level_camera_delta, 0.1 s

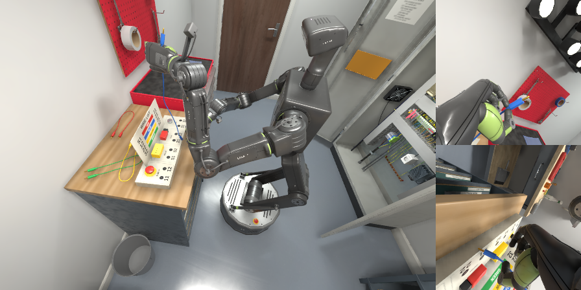R -116 631 596, -92 39 -1, 14 30 -94, 18, tips 17 24 107, 17 70 107, 6 43 74, -10 40 66, -22 39 60. L -169 230 624, -10 17 98, 98 18 7, 0, tips 17 -38 105, 19 -56 107, 6 -45 63, -10 -43 56, -22 -42 51. Base. Camera 1630, 6 76 65, 100 -8 0

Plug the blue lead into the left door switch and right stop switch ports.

R491506501501498499494t500504500i500495500m500500500 L500500500500500500501t501495497i501505498m500501501r500500500l501501501 B500500500
